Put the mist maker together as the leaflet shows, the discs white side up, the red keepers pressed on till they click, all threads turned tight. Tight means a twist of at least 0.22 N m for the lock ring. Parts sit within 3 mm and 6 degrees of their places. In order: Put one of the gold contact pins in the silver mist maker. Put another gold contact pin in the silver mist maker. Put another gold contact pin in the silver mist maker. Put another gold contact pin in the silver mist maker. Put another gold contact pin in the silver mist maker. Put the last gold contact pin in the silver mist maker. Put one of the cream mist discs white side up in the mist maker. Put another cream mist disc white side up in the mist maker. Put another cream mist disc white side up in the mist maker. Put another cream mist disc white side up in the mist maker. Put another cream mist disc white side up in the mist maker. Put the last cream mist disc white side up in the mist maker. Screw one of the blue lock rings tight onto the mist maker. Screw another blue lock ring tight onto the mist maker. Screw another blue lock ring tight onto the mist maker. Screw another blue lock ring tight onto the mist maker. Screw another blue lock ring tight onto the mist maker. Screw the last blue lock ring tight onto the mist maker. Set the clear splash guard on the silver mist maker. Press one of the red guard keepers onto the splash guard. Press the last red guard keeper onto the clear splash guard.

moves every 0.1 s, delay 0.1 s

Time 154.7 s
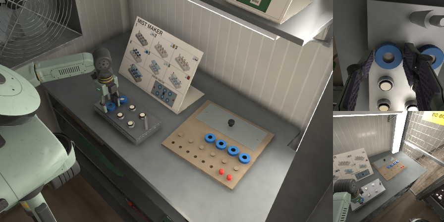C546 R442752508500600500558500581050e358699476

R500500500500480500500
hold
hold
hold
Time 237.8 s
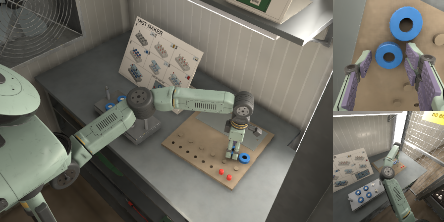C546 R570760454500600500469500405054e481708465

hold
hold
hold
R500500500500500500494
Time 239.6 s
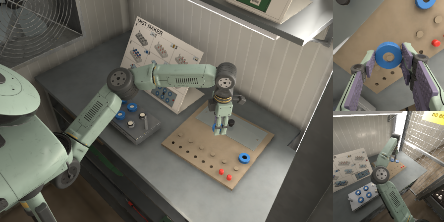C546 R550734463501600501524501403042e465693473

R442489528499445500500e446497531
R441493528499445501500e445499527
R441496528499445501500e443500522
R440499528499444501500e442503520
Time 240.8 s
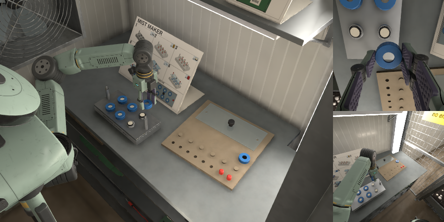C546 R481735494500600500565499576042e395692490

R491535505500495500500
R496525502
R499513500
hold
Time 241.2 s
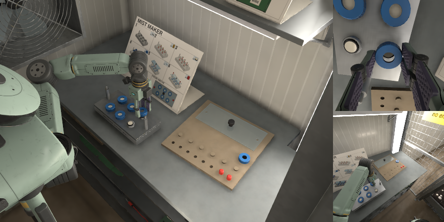C546 R478748496500600500560500580042e388697491

hold
R500500500
hold
R500502500
R500503500
R500505500
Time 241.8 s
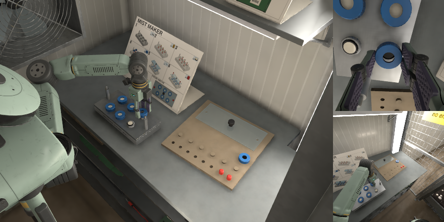C546 R478749496500600500560500580042e388697491

R500505499
R500506499
R500505500
hold
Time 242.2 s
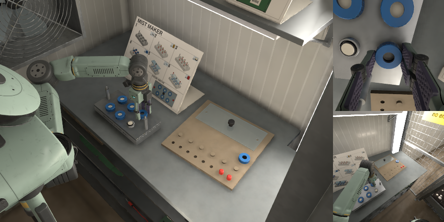C546 R478751496500600500560500580042e388698491

R500501500
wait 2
R500501500500508500500
R500501500500518500500
R500501500500534500500e502516507
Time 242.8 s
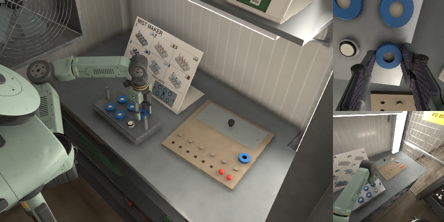C546 R478751496500600500562500578042e388699492

R500501500500548500500
R500501500500557500500
R500501500500558500500
R501501500500557500500e502508503
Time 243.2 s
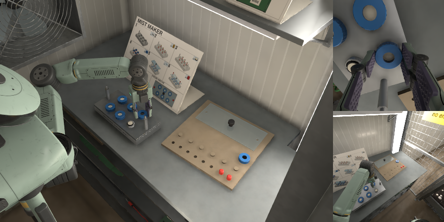C546 R478751496500600500596500529042e388705494

R501501500500558500500
R501501500500557500500e500499500
R501501500500558500500e500497499
R501501500500558500500
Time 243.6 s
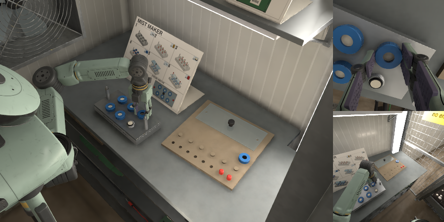C546 R478752496500600500588500452042e389708496

R501501500500557500500e501500500
R501501500500557500500
R501501500500558500500e499497499
R501501500500557500500e500497499
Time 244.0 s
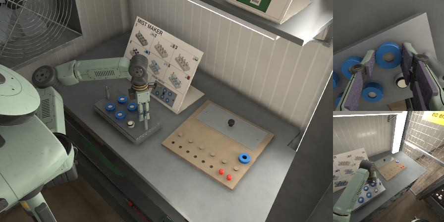C546 R478752496500600500525500403042e389708496

R501501499500557500500e500500500
R501501499500558500500e500500500
R501501499500557500500
R501501499500559500500e499497499
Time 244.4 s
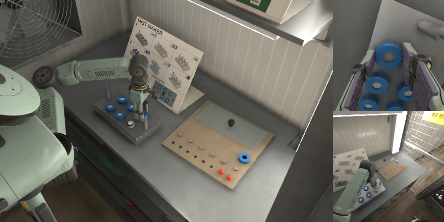C546 R478752496500600500448500415042e389708495

R501500499500558500500
R500500499500558500500e499496499
R500500499500557500500e499498499
R500500499500558500500
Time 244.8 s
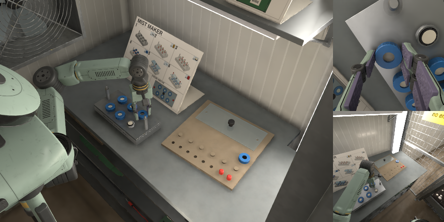C546 R478752496500600500402500479042e389708496

R500500499500557500500e500501500
R500500499499557500500e500500500
R500500499500556500500e501499500
R500500500500546500500e500497499
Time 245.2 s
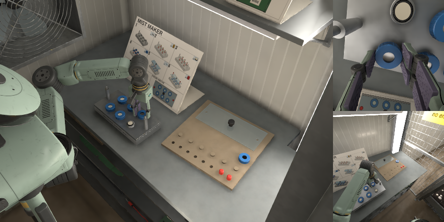C546 R478752496500600500418500557042e389708495

R500500500500534500510
R500501500500511501507
R500501500500490500500
R500501500500467500500
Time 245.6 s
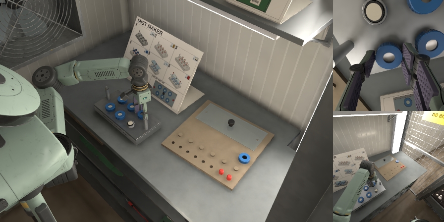C546 R478752496500600500453500588048e389708495

R500500500500452500500e497481493
R500500500500445500500
R500499500500442500500
R500500500500442500500e499495498
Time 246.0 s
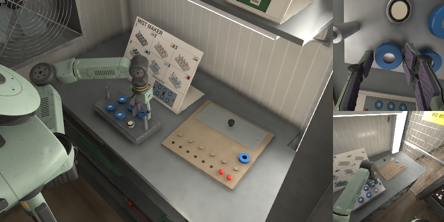C546 R478752496500600500412500547050e388702493

R500500500500442499500
R500500500500443499500e500503501
R499499500500442500500
R500500500500441500500e500504502
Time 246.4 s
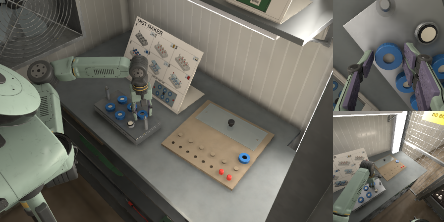C546 R478752496500600500405500469050e388699492

R500500501500442500500e500500500
R500501500500443500500e500505502
R500500500500442500500e500498499
R500500500500443500500e500503501
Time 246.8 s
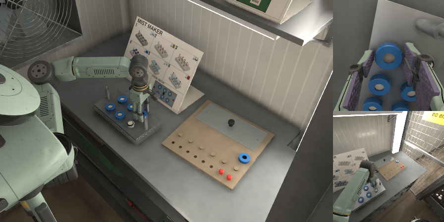C546 R478752496500600500459500409049e388699492

R500500500500443500500e499498499
R500500500500443500500e500500500
R500500500500442500500e499498499
R500500500500443500500e500502501
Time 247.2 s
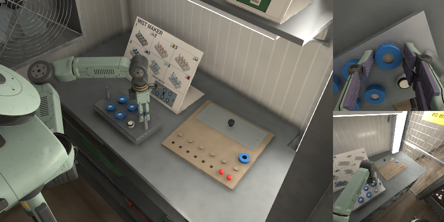C546 R478752496500600500538500408049e388699492

R500500500500442500500e500500500
R500500500500443500500e500502501
R500500500500443500500e500500500
R500500500500443500500e500502501
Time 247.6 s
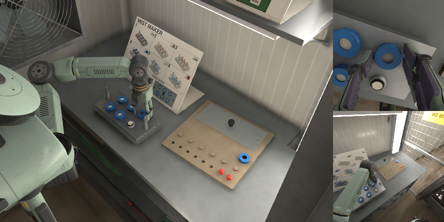C546 R478752496500600500593500464049e388700492

R500500500500441500500e500500500
R500500500500442500500e500496498
R500500500500444500500e500500500
R500500500500454500500
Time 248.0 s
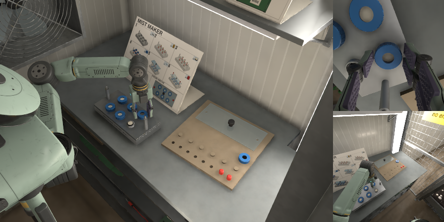C546 R478752496500600500590500543049e388699492

R500500500500465500500
R500500500500480500500
R500500500500493500500
R500500500500499500500
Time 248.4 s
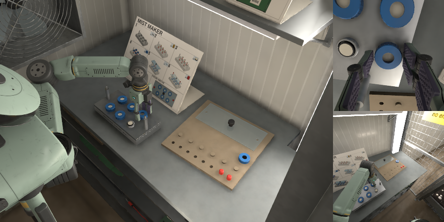C546 R478752496500600500557500582050e388697491

hold
hold
R500500500500512500488e500509504
R500500500500525500500
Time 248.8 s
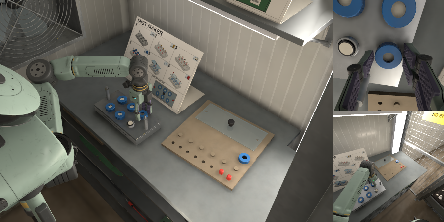C546 R478752496500600500557500582049e388697491

R500501500500540500500
R500500500500550500500
R500500501500555500500
R500500501500556500494
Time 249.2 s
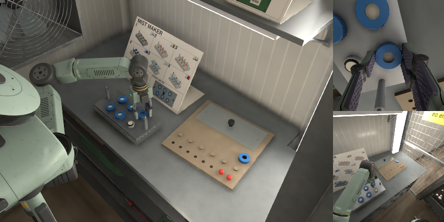C546 R478752496500600500593500536042e388703494

R500500501501557500500e502511504
R501500501500557500500e501503501
R501500501500557500500
R501500500500556500500e500500500
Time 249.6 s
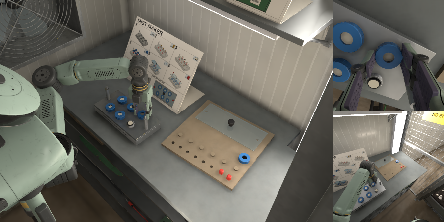C546 R478752496500600500590500457042e389708495

R501500500501556500500
R501500500501556500500e499497499
R501500500500557500500e500496499
R501500500500557500500e500499500
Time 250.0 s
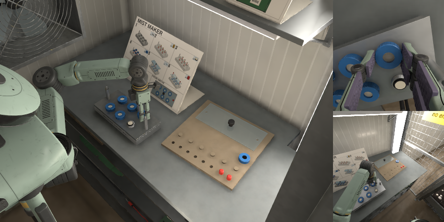C546 R477752496500600500533500405042e389709496

R501500500500557500500e500497499
R501500500500557500500
R501500499500557500500e500500500
R501500499500558500500e500499500
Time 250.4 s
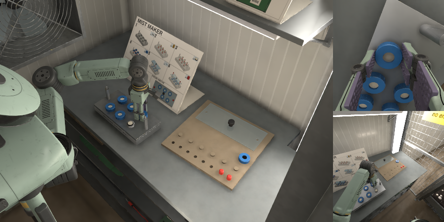C546 R478752496500600500455500411042e389708496

R501500499500556500500e500499500
R501500499500558500500e499497499
R501500499500558500500
R500499499500557500500e500497499
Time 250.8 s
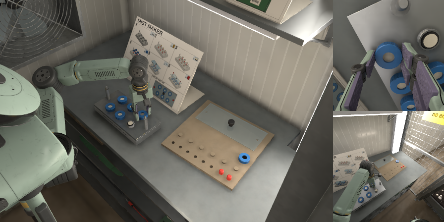C546 R478752496500600500404500471042e389708496

R500499499500556500500e500500500
R500499499500558500500e499494498
R500499499500557500500e500497499
R500499499500555500500
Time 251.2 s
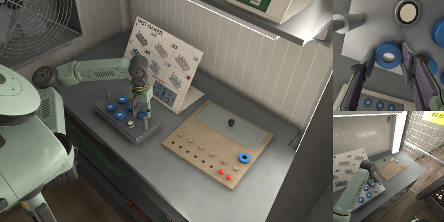C546 R478752496500600500412500548042e389708495

R500499499500547501500
R500499499500533501510
R500500499500512500508
R500501500500490500500
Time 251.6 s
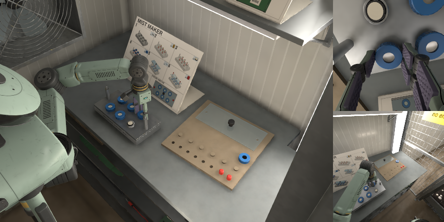C546 R478752496500600500453500588046e390711496

R500501501500468500500
R500500500500452500500
R499500500500444500500
R500500500500442500500e496478492
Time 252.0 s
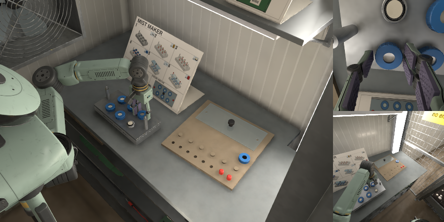C546 R478752496500600500417500555050e389708496

R500500500500442500500
R500499500500442500500
R500500500500443500500e499493497
R500500500500443499500e499501500
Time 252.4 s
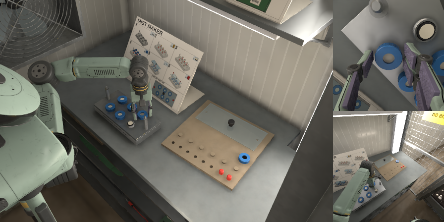C546 R478752496500600500403500477050e388699492

R500500500500443499500e499505502
R500500500500442500500e499500500
R500500500500442500500e501502501
R500500500500442500500
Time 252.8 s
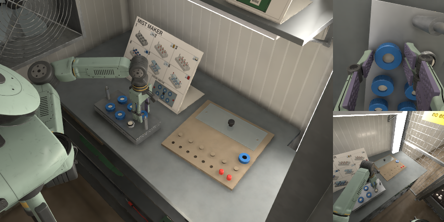C546 R478752496500600500450500414050e388700492

R500500500500442500500e499501500
R500500500500442500500e499499499
R500500500500443499500e500505502
R500499501500443500500e499497499
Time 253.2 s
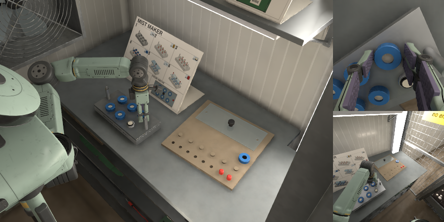C546 R478753496500600500528500404050e388699492

R500500500500442500500e500504502
R500500500500443500500e500500500
R500500500500442500500e500504502
R499500500500443500500e500498499
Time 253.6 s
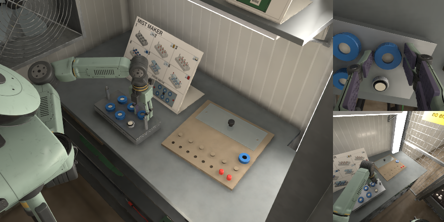C546 R478752496500600500589500454050e388700492

R500501500500442500500e500500500
R500500500500442500500e500498499
R500500500500442500500e500500500
R500500500500444500500e500500500
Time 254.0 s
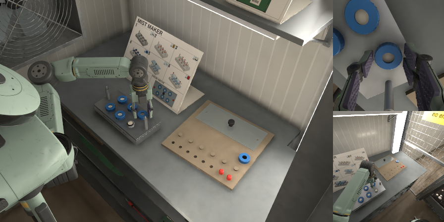C546 R478752496500600500594500534050e388700492

R500500500500454500500
R500500500500466500500
R500500500500481500500
R500500500500493500500
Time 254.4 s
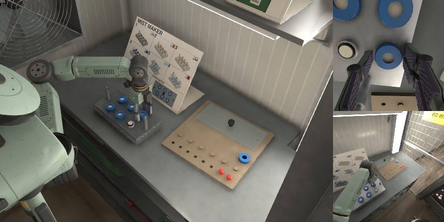C546 R478752496500600500558500581050e388697491

hold
hold
R500500500500512500488
R500500500500525500500e500514506
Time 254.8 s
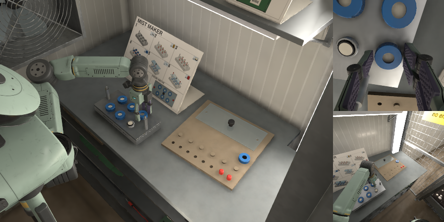C546 R478752496500600500557500582050e388696491

R500500500500540500500
R500500500500550500500
R500500500500556500500
R500500500500557500500
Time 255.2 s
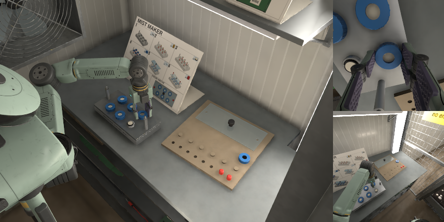C546 R478752496500600500593500536043e388703493

R501500500500557500494
R501500500500558500500e501505502
R501500500500557500500
R500500500500557500500e500495498
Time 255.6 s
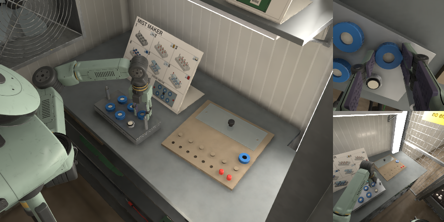C546 R478752496500600500591500458042e389709496

R501500500500557500500
R501500500500557500500e502502501
R501500500500557500500e502498500
R501500500500558500500
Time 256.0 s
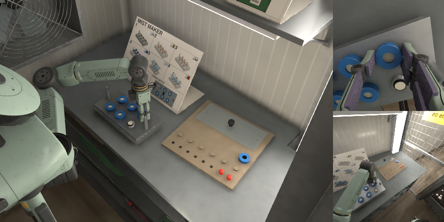C546 R478752496500600500534500406042e389710496

R501500500500558500500e499494498
R501500500500557500500
R501500499500556500500e500496499
R501500499500557500500e501499500
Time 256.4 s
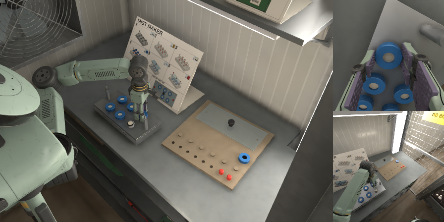C546 R478752496500600500455500410042e389708496

R500500499500558500500
R500500499500558500500e501500500
R500500499500557500500e500497499
R500499499500557500500e499494498
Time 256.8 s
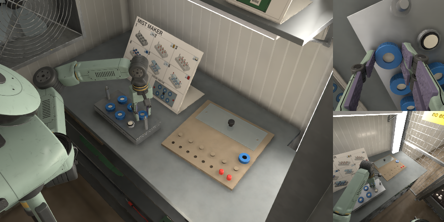C546 R478753496500600500404500471042e389709496

R500499499500557500500e500500500
R500499499500556500500e500500500
R500499500500557500500e500497499
R500499500500555500500
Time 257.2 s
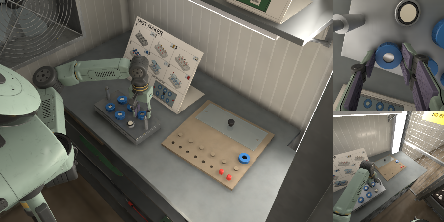C546 R478753496500600500412500548042e389709496

R500499500500547500500
R500499500500533500510
R500500500500511500508
R500501500500490500500
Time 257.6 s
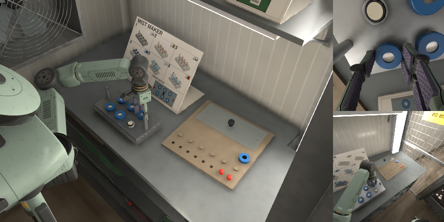C546 R478752496500600500453500588047e390711496

R500501500500468500500e497487496
R500500500500451500500
R500500500500443500500
R500500500500442500500
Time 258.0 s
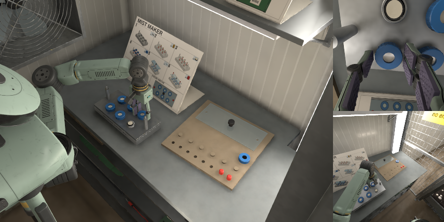C546 R478753496500600500417500555050e389707495

R500500500500442499500
R500500500500442499500e497487494
R500500500500442500500e499493497
R500500500500441500500e500500500
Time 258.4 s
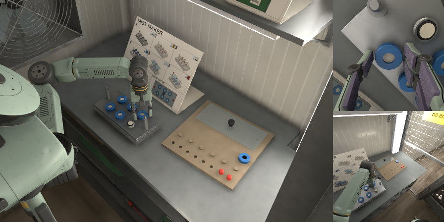C546 R478753496500600500403500478050e388700492

R500500500500441500500e500500500
R499500500500443500500e499496498
R500500500500443500500e500499500
R500500500500441500500e500500500
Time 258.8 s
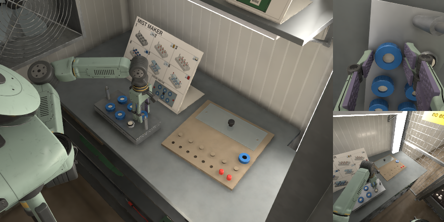C546 R478753496500600500450500413050e388699492

R500500500500442500500e500503501
R500500500500442500500e499501500
R500500500500442500500e500503501
R500500500500442500500e499500500
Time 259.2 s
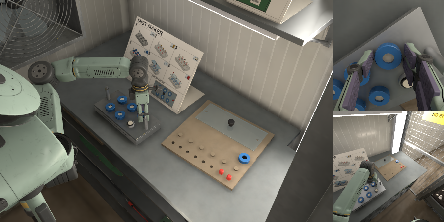C546 R478753496500600500529500404050e388700492

R500500500500443500500e500502501
R500500500501441500500
R500500500500442500500e500500500
R500499500500442500500e499498499
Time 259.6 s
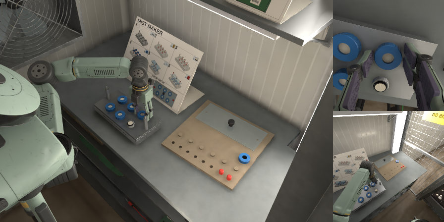C546 R478753496500600501590501456050e388699492

R500500500500443499500e500506502
R500500500500444500500e500500500
R500500500500453500500e500500500
R500500500500464500500e501504502
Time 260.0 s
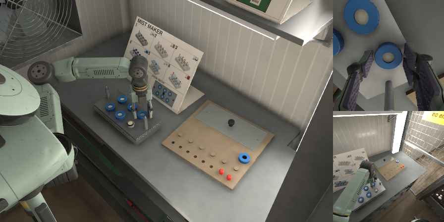C546 R478753496500600500595500532050e388700492

R500500500500480500500
hold
R500500500
hold
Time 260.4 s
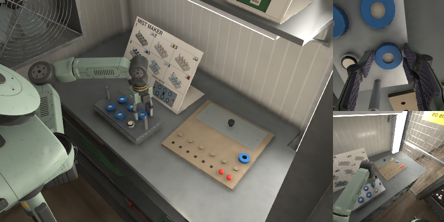C546 R478753496500600500584500555050e388701493

R500500500500502500486
R500500500500512500500
R500500500500524500500e502512505
R500500500500538500500
R501500500500548500500
